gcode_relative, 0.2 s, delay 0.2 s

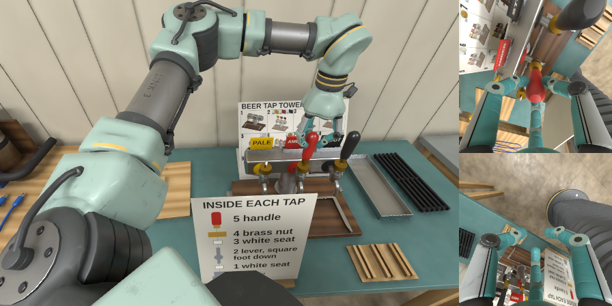R 396 -260 369, 0 0 -100, -79 62 0, 35, tips 0 -25 147, 22 13 147, -22 13 146. L 551 223 312, 0 0 -100, 23 -97 0, 26, tips 0 21 147, 18 -10 146, -18 -10 147. Base. Head 45 42. Camera 86 59 671, 52 53 -67, 71 -71 0

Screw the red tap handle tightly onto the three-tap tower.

T2 G91 G1 X0.3 Y-0.9 Z-0.1 A0.0 B0.1 C-23.7 S11.0
